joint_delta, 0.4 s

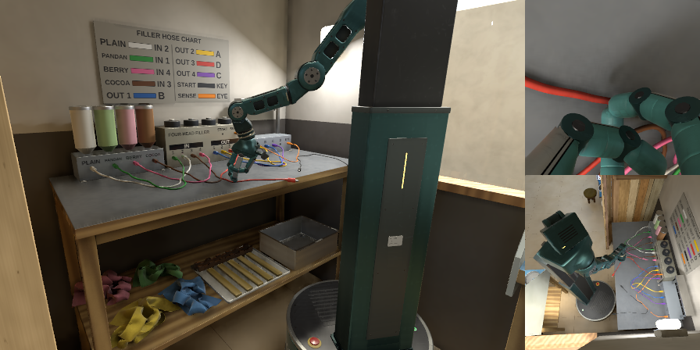R joints -83 28 44 -6 -92 -17, 135 441 11, -6 34 -94, -18 92 34, 11, tips 0 29 106, 5 3 146, -6 3 146. Torso joints 792. Base. Camera -894 522 298, 95 -17 -25, -17 -99 1

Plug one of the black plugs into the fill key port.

R500496512500492496504i487492490m514492490 B500500500
